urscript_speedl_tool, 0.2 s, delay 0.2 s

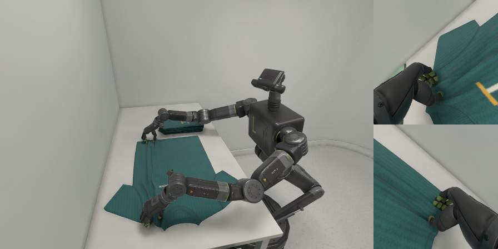R -257 769 1144, -1 100 -1, -98 -1 -19, 31, tips 15 25 123, 21 70 125, 4 71 125, -12 73 122, -28 75 109. L -140 769 547, -1 100 0, 98 1 19, 31, tips 15 -25 124, 21 -71 125, 4 -71 125, -12 -72 122, -28 -74 109. Base. Camera 784, 0 48 88, 100 0 0

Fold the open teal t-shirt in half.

speedl(in_tool([0.000, 0.000, 0.000, 0.00, 0.00, 0.00]), a=5) # right
rq_move(206) # right
set_thumb([0.006, 0.061, -0.016]) # right
set_index([0.000, -0.028, -0.007]) # right
set_middle([0.000, -0.009, -0.007]) # right
set_ring([0.000, -0.011, 0.000]) # right
set_little([0.000, -0.011, 0.000]) # right
speedl(in_tool([0.000, 0.000, 0.000, 0.00, 0.00, 0.00]), a=5) # left
rq_move(180) # left
set_thumb([0.003, -0.041, -0.004]) # left
set_index([0.000, 0.013, -0.002]) # left
set_middle([0.000, 0.000, 0.000]) # left
set_ring([0.000, 0.018, 0.000]) # left
set_little([0.000, 0.019, 0.000]) # left
set_base([0.000, 0.000, 0.00])
